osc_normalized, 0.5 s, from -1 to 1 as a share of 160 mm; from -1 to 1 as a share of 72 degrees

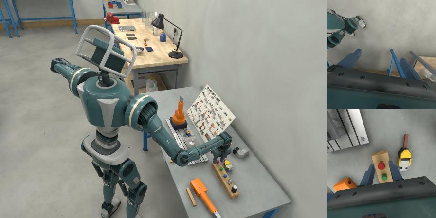R 376 -563 832, 0 0 -100, 81 -58 0, 41. L 300 344 930, 0 0 -100, 71 70 0, 110. Base. Camera -594 -762 1956, 65 43 -62, 58 -81 5

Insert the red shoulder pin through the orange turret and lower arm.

[-0.001, 0.000, -0.002, 0.000, 0.000, 0.000, 0.99, 0.000, 0.000, 0.000, 0.000, 0.000, 0.000, -1.00, 0.000, 0.000, 0.000]
